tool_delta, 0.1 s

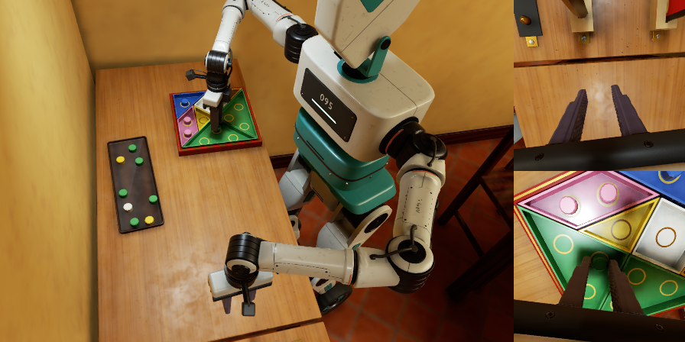R -52 1047 1019, 0 100 0, 29 0 96, 30. L 34 977 364, 0 100 0, -95 0 -31, 40. Base. Camera 1096, 6 79 62, 100 -8 0

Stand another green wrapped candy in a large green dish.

R506474482500502498506 L500500500 B500500500
